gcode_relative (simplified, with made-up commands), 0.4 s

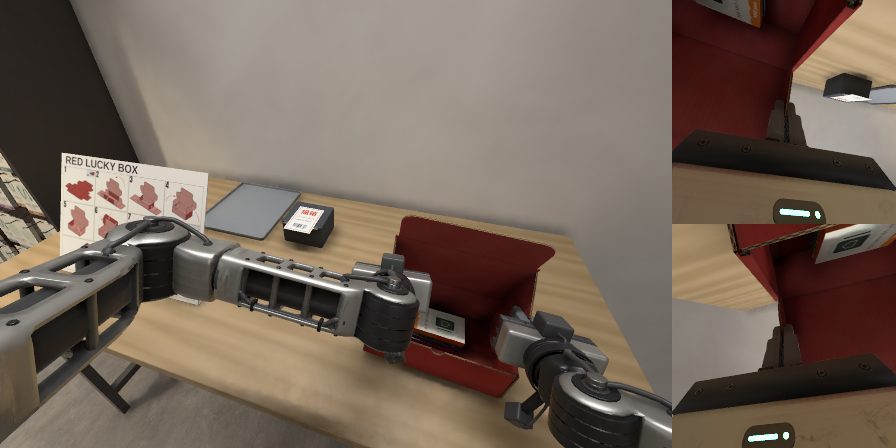R 486 -196 143, 91 -5 -42, 7 100 3, 2. L 507 22 171, 86 1 -51, -2 100 -1, 3. Base. Camera 124 22 544, 78 21 -59, 26 -97 0

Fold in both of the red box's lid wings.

T1 G91 G1 X-14.0 Y-2.7 Z-29.1 A-2.8 B-17.4 C3.4 S1.4
T2 G91 G1 X-25.0 Y1.8 Z-31.6 A0.2 B-19.8 C-1.1 S0.4
